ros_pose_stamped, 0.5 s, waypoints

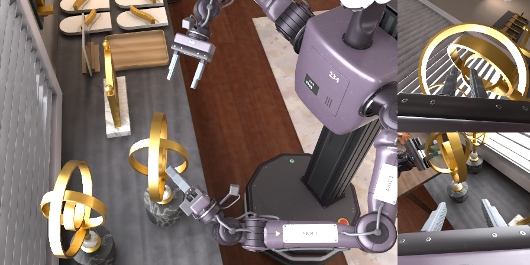R 503 -198 352, 63 46 -63, 59 -81 0, 64. L 656 26 303, 31 -86 41, -28 -49 -83, 22. Camera 875 539 1223, -30 -51 -81, -87 49 1
right_pose: {position: {x: 0.5034, y: -0.1984, z: 0.3524}, orientation: {x: -0.858, y: -0.279, z: -0.410, w: 0.134}}
right_gripper: {position: 0.0635}
left_pose: {position: {x: 0.6558, y: 0.0257, z: 0.3029}, orientation: {x: 0.208, y: -0.504, z: 0.837, w: 0.042}}
left_gripper: {position: 0.0219}

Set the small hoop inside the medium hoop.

right_pose: {position: {x: 0.5027, y: -0.1988, z: 0.3527}, orientation: {x: -0.857, y: -0.282, z: -0.409, w: 0.135}}
right_gripper: {position: 0.1100}
left_pose: {position: {x: 0.6383, y: 0.1161, z: 0.2759}, orientation: {x: 0.202, y: -0.508, z: 0.836, w: 0.043}}
left_gripper: {position: 0.0619}
